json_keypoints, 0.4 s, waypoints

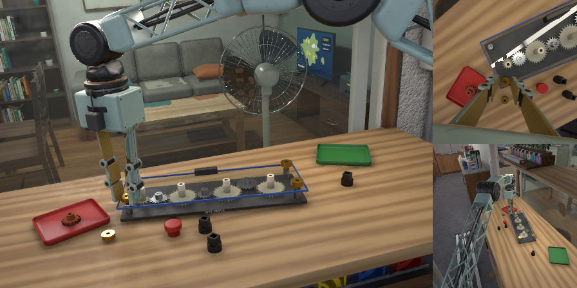R 635 833 71, 0 0 -100, -67 -74 0, 37. Base. Camera -226 816 495, 91 -22 -36, -26 -96 -7
{"arm": {"points": [635.3, 833.5, 191.3, 654.0, 854.3, 71.3, 616.0, 812.4, 71.4]}, "base": [0.0, 0.0, 0.000]}

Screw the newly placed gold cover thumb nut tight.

{"arm": {"points": [635.1, 833.5, 191.4, 636.7, 861.5, 71.4, 633.1, 805.1, 71.5]}, "base": [0.1, -0.1, 0.000]}
